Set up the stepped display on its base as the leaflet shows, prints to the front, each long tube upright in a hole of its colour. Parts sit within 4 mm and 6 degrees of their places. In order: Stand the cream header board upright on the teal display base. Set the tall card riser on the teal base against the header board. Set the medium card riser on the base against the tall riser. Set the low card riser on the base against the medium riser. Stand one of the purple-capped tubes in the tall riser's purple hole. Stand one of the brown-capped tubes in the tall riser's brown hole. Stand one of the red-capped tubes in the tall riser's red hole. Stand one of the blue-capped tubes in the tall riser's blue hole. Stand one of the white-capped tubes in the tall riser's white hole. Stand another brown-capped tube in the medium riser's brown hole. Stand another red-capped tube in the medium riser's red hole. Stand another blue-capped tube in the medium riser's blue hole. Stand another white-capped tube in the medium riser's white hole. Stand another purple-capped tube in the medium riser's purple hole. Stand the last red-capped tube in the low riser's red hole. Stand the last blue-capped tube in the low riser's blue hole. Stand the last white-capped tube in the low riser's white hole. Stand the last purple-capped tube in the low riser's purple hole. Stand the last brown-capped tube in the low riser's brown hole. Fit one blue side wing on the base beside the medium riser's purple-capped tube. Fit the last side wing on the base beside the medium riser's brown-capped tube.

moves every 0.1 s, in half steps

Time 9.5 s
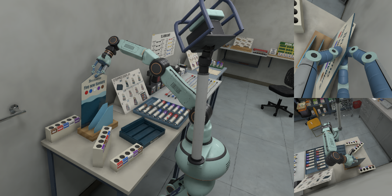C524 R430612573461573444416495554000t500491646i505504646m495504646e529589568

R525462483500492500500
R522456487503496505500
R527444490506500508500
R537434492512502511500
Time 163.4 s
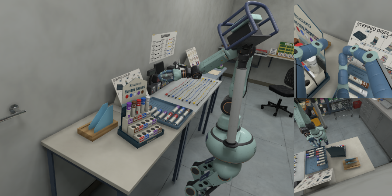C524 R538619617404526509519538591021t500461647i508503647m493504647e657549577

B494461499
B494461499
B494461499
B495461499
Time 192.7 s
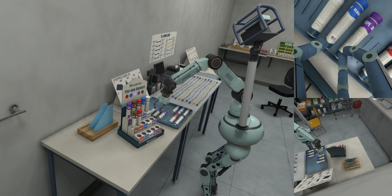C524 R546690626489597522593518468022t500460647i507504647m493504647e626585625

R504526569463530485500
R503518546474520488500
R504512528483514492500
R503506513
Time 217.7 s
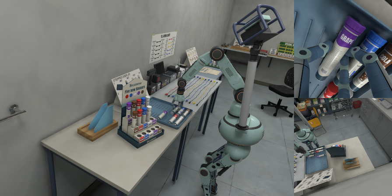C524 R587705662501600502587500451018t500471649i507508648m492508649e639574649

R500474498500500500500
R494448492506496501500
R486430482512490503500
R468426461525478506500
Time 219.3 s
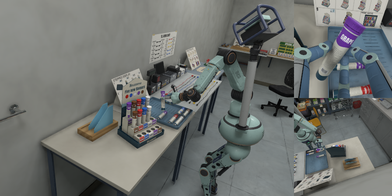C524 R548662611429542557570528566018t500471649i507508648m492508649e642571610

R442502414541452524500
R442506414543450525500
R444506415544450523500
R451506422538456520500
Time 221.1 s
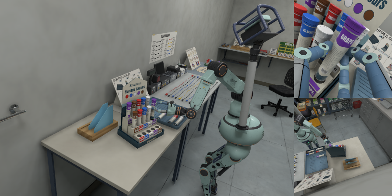C524 R530664582402500520520500598018t500471649i507508648m492508649e628591598

R500530500
R500532502
R500532502
R500526500
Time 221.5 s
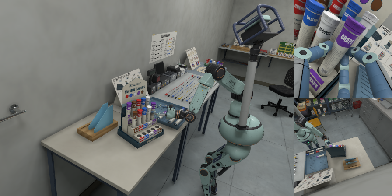C524 R530671582402500520520499598018t500471649i507508648m492508649e625596597

R502518500
R502510500
hold
hold
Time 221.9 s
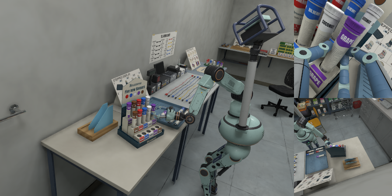C524 R530673582402500520520499598018t500471649i507508648m492508649e624598597

R500500500
hold
Rt500484499i502492497m501493496
Rt500486498i504489497m499490496
Rt500488497i506488497m498489496
R500500500t500487497i503493497m499493497
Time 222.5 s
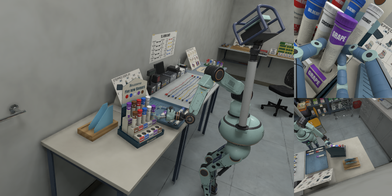C524 R530673582402500520520499598024t500458647i509499646m492500645e624598597

Rt500491499i500499499m500497499
Rt500496501i496507500m501503501
hold
Rt500507502i497506502m500506503
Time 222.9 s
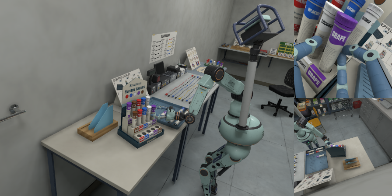C524 R530673582402500520520499598027t500450647i508502645m493502645e624598597

Ri499502502m501507503
Rt500505500m501504502
Rt500504499m501500500
Rt500504499m500497499
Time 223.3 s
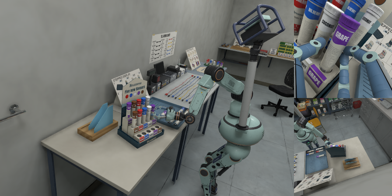C524 R530673582402500520520499598025t500457648i507505647m493507648e624598597

Rm500497498
R504500501
R513500505502500500500
R528496505500502500500
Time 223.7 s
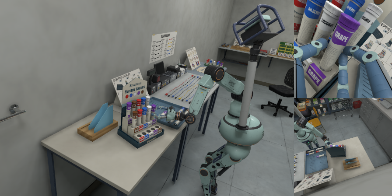C524 R531674582402500519519498598023t500460647i507504647m492504647e624597597

R548492499497504497500t500501499
R557496501485514492500
R552504515472528489500
R541512524461536484500
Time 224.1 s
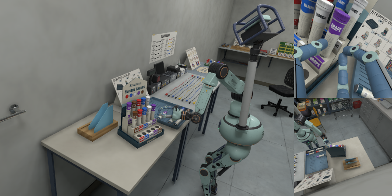C524 R542673584405508529530508595022t500461646i507504647m492504647e630591594

R538518532455542481500
R537520536453544481500
R535520535452546478500
R534520537452546478500
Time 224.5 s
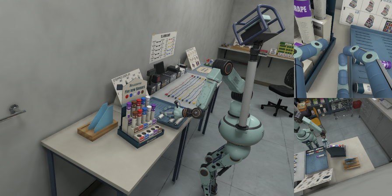C524 R551678592420535549560531574022t500461646i507504647m492504647e635585595

R534520537452546478500
R534518537451544480500
R534518537449544480500
R536520539450546478500
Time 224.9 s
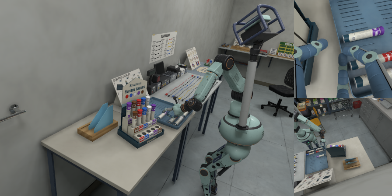C524 R559683601446565553584540537022t500461646i507504647m492504647e638578603

R536520539452544478500
R534520539454542479500
R534520539454544479500
R533520541451544480500
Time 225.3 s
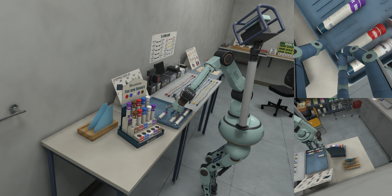C524 R567689609474588539595531494022t500461646i507504647m492504647e639573614

R535522543449544480500
R534520539455540481500
R529516534461536482500
R523514526468528486500
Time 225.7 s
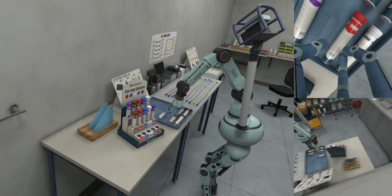C524 R575693617495599512590509458022t500461646i507504647m492504647e639572626

R514510518480518491500
R508504510489510493500
R503502503
hold
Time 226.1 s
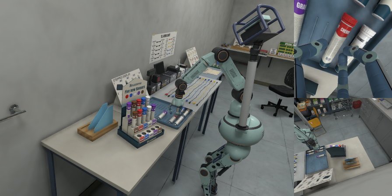C524 R577695619501600501586500450022t500461646i507504647m492504647e638572629

hold
hold
R500504500
R500512500
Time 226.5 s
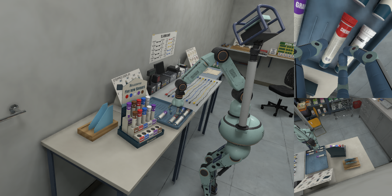C524 R577695619501600502587500450022t500461646i507504647m492504647e638572629

R502522499
R502532499500498500500
R500536498
R500534500
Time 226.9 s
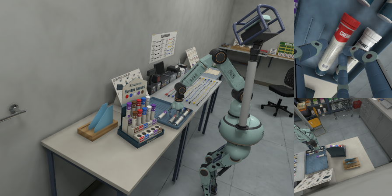C524 R577702619501600502587500451022t500461646i507504647m492504647e634575629

R498524501
R498512501
R498506501500500502500
hold
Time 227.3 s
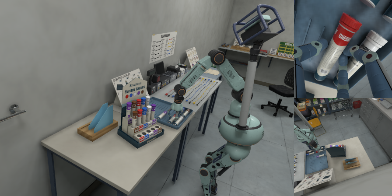C524 R577705619501600501587500451022t500461646i507505647m492505647e632577629

Rm501499500
Rm502499500
Rt500510500m500499500
Rt500515501m502499500
Rt500514500m502498499
Rt500515500i500498499
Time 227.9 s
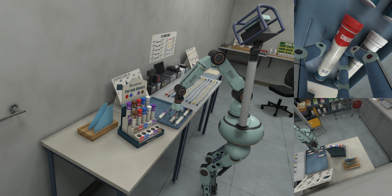C524 R576705619500600501587500451019t500467648i507507648m493507648e633577629

Rt500518498i499495498m503494497
Rt500520495i499492496m503491495
Rt500525491i498488495m503488494
Rt500527489i498485494m503484493
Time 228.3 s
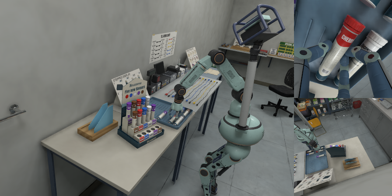C524 R576705619500600502587501451018t500470650i507508647m493508647e633577629

Rt500528488i497483494m505483493
hold
hold
R502488500
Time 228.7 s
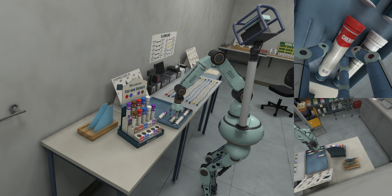C524 R577705619501600502587500451018t500470650i507507646m493507646e633577629

R500472498
R496450493504494501500
R488434481512488503500
R475430459523476508500
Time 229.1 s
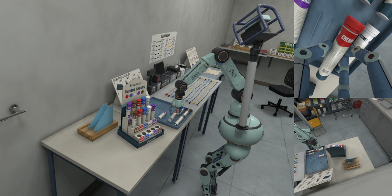C524 R575693616498600508590505457018t500470650i507507646m493507646e637573627

R463434440533464510500
R456440428540456512500
R453442423544454515500
R453444421543452517500
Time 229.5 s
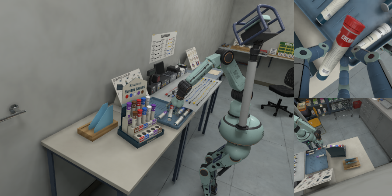C524 R565679601481592534597522492018t500470650i507507646m493507646e640572615

R453444421546452515500
R455446423546452515500
R453446423543452517500
R452454427541454516500
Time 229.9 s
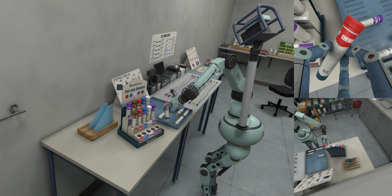C524 R555667584456574550589529535018t500470650i507507646m493507646e641576601

R450464426543452519500
R447478430540454520500
R442486433538454521500
R437498436536454523500
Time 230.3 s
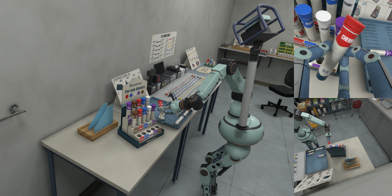C524 R542661569429550549566525570018t500470650i507507646m493507646e640583590

R433508437533452524500
R428520440531452526500
R425528443530454528500
R421536442530452530500
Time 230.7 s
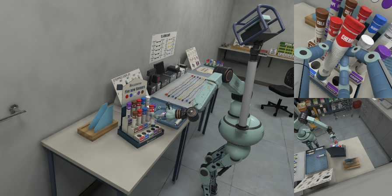C524 R526664554407523529533516593018t500470650i507507646m493507646e634594584

R422538446526452529500
R431536455523458524500
R441530463520464521500
R459522474515474514500
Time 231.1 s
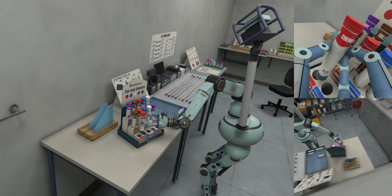C524 R512670542400502504504503600018t500470650i507507646m493507646e625611583

R474516488508484508500
R488506497503492505500
hold
hold
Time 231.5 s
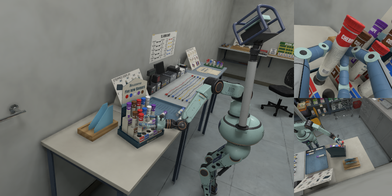C524 R509671541400499499499500600018t500470650i507507646m493507646e623615583

hold
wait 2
R500504502
R500508500
R502514500
